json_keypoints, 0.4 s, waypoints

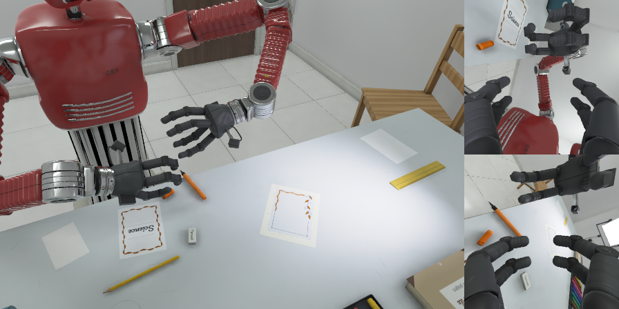R 560 110 119, -7 91 -40, 45 39 80, 34, tips 18 -25 131, 18 25 131, -18 25 131, -18 -24 131. L 474 144 166, -4 -97 -25, 31 -25 92, 101, tips 18 58 147, 18 -59 147, -18 -60 147, -18 60 147. Camera 1094 -13 675, -67 34 -66, 42 90 3
{"right": {"points": [568.2, 0.1, 167.2, 547.5, 99.2, 97.4, 571.7, 120.1, 140.4], "thumb": [18.4, -25.1, 130.6], "index": [18.4, 24.5, 130.8], "middle": [-18.4, 24.7, 130.9], "ring": [-18.4, -24.5, 130.8]}, "left": {"points": [479.2, 260.2, 195.9, 492.9, 128.9, 221.7, 454.8, 159.2, 110.6], "thumb": [18.5, 58.1, 147.0], "index": [18.4, -59.2, 146.7], "middle": [-18.4, -60.0, 146.9], "ring": [-18.4, 60.1, 147.1]}}

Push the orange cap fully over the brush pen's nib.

{"right": {"points": [545.2, -0.1, 182.4, 531.5, 81.0, 90.9, 562.6, 107.9, 126.1], "thumb": [18.4, -25.4, 130.6], "index": [18.4, 24.7, 130.7], "middle": [-18.4, 24.9, 130.8], "ring": [-18.4, -24.7, 130.8]}, "left": {"points": [494.1, 299.9, 215.6, 501.9, 172.5, 195.1, 473.9, 219.9, 116.0], "thumb": [18.5, 49.4, 145.9], "index": [18.4, -41.3, 142.6], "middle": [-18.4, -42.6, 143.8], "ring": [-18.4, 42.7, 145.0]}}
